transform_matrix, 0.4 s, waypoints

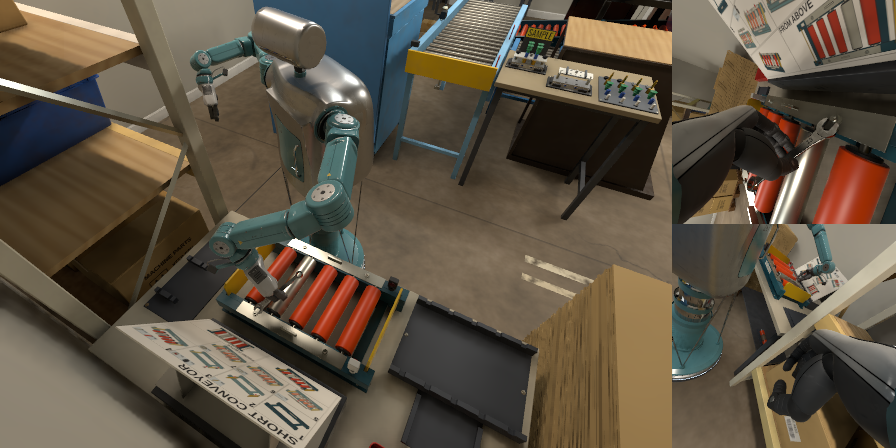R 288 -380 196, 0 0 -100, 31 95 0, 9, tips 17 30 106, 18 64 107, 7 44 75. L 415 452 113, -33 -6 -94, 15 -99 1, 9, tips 15 -34 124, 22 -58 125, 5 -59 125. Base. Camera 518 920 941, -35 -55 -76, -85 53 1
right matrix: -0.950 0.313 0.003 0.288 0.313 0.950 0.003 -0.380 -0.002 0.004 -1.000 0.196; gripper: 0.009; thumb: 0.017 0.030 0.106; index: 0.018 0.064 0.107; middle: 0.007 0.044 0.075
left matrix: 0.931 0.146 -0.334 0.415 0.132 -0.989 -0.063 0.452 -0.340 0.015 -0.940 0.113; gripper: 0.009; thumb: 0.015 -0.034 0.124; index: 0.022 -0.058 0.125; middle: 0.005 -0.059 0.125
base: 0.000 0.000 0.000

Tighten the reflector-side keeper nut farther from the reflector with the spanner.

right thumb: 0.018 0.030 0.106
left matrix: 0.940 -0.080 -0.333 0.417 -0.079 -0.997 0.015 0.469 -0.333 0.012 -0.943 0.113; gripper: 0.000; thumb: 0.017 -0.045 0.121; index: 0.020 -0.051 0.123; middle: 0.004 -0.056 0.124
